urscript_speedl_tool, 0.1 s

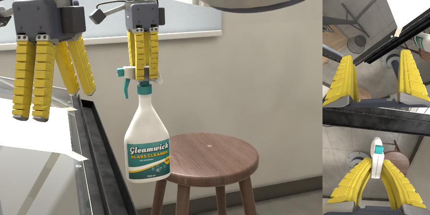R -43 162 782, 0 100 0, -27 0 96, 21. L -158 150 522, 0 100 0, 26 0 96, 110. Camera 1058, -1 29 96, 100 4 0

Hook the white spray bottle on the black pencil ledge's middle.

speedl(in_tool([0.000, 0.000, 0.000, 0.00, 0.00, 0.00]), a=5) # right
rq_move(245) # right
speedl(in_tool([0.000, -0.001, 0.000, 0.00, 0.00, 0.00]), a=5) # left
rq_move(0) # left
